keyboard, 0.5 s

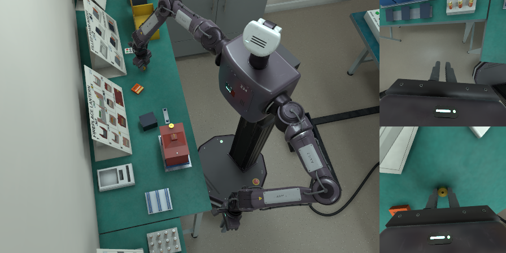R -234 1732 1257, 0 100 0, 61 0 80, 24. L 180 1592 309, -22 92 -33, -18 29 94, 13. Base. Camera 1748, 2 89 45, 100 -2 0

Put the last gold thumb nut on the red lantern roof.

R> d1 r15 s4 i1 q3 j1 x23
